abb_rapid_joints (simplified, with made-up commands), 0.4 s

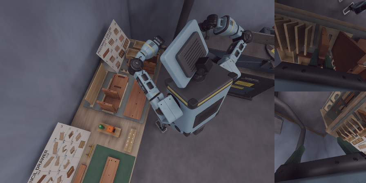R joints 126 74 -76 125 -88 96 -130, 426 -345 314, 42 1 -91, -1 100 1, 110. L joints 122 7 -101 83 93 -88 116, 517 5 172, 15 13 -98, -66 75 0, 16. Torso joints 461. Base. Camera -71 498 1182, 34 -18 -92, -53 -85 -3
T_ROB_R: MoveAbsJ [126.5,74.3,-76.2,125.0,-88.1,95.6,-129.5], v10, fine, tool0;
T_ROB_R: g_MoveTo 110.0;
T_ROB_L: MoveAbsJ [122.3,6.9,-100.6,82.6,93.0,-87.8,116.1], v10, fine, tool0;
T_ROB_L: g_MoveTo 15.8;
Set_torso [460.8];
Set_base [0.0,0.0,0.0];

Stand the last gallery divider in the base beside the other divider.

T_ROB_R: MoveAbsJ [126.5,74.3,-76.2,125.1,-88.1,95.6,-129.5], v10, fine, tool0;
T_ROB_L: MoveAbsJ [123.1,7.0,-99.9,82.6,93.6,-88.7,115.8], v30, fine, tool0;
T_ROB_L: g_MoveTo 0.0;
Set_base [0.1,-0.2,0.0];
